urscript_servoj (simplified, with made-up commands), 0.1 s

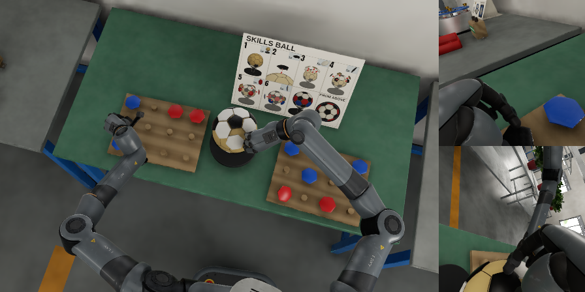R joints 67 44 -51 90 117 -66 -89, 587 32 1002, 32 41 -85, -64 75 13, 13, tips 16 26 123, 25 66 124, 6 45 63, -14 43 56. L joints 37 73 -61 85 32 -54 128, 660 500 829, 40 -14 -90, -29 -96 1, 11, tips 16 -27 123, 25 -66 125, 6 -44 68, -13 -40 61. Torso joints 626. Base. Camera 103 66 2334, 32 5 -95, 14 -99 0
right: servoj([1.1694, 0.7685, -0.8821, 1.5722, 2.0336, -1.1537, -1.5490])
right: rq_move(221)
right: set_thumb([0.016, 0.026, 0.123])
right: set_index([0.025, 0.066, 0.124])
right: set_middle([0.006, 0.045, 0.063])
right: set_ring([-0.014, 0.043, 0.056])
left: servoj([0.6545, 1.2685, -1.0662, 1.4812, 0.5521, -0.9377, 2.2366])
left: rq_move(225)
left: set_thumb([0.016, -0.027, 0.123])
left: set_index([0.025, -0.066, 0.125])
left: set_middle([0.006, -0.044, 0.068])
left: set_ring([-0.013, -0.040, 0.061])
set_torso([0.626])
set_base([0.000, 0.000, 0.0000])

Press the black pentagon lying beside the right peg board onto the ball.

right: servoj([1.1710, 0.7639, -0.8841, 1.5666, 2.0312, -1.1530, -1.5498])
right: rq_move(255)
right: set_thumb([0.019, 0.043, 0.119])
right: set_index([0.024, 0.050, 0.120])
right: set_ring([-0.013, 0.043, 0.056])
left: servoj([0.6546, 1.2648, -1.0684, 1.4738, 0.5527, -0.9347, 2.2333])
left: rq_move(255)
left: set_thumb([0.018, -0.042, 0.119])
left: set_index([0.024, -0.051, 0.120])
left: set_middle([0.006, -0.044, 0.065])
left: set_ring([-0.013, -0.041, 0.058])
set_base([0.000, 0.000, 0.0002])
